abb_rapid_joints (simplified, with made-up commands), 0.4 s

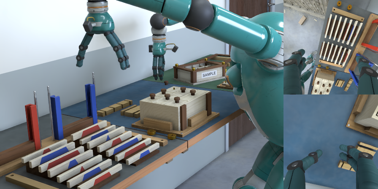R joints 98 95 -66 124 101 -86 -21, 419 -302 127, 0 1 -100, 27 96 1, 43, tips 0 -30 145, 12 30 147, -12 30 147. L joints 136 61 -91 39 -75 110 -16, 620 364 328, -1 0 -100, 91 -41 -1, 126, tips 0 75 145, 12 -74 147, -12 -74 147. Torso joints 393. Base. Camera 517 1694 598, -1 -96 -27, -100 2 -5
T_ROB_R: MoveAbsJ [98.1,95.0,-66.1,123.6,101.3,-85.5,-21.4], v10, fine, tool0;
T_ROB_R: g_MoveTo 43.4;
T_ROB_R: Set_thumb [0.0,-30.3,145.0];
T_ROB_R: Set_index [11.5,30.4,147.0];
T_ROB_R: Set_middle [-11.5,29.9,146.5];
T_ROB_L: MoveAbsJ [135.5,61.3,-90.7,39.4,-74.8,109.6,-16.2], v10, fine, tool0;
T_ROB_L: g_MoveTo 126.1;
T_ROB_L: Set_thumb [0.0,75.1,145.4];
T_ROB_L: Set_index [11.5,-74.0,146.6];
T_ROB_L: Set_middle [-11.5,-74.0,146.6];
Set_torso [392.6];
Set_base [0.0,0.0,0.0];

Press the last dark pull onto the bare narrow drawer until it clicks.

T_ROB_R: MoveAbsJ [90.1,109.0,-68.3,119.6,102.5,-78.3,-12.3], v300, fine, tool0;
T_ROB_R: g_MoveTo 43.9;
T_ROB_R: Set_thumb [0.0,-30.6,145.1];
T_ROB_R: Set_index [11.5,31.1,146.8];
T_ROB_R: Set_middle [-11.5,30.3,146.6];
T_ROB_L: MoveAbsJ [135.5,61.2,-90.8,39.4,-74.8,109.6,-16.2], v10, fine, tool0;
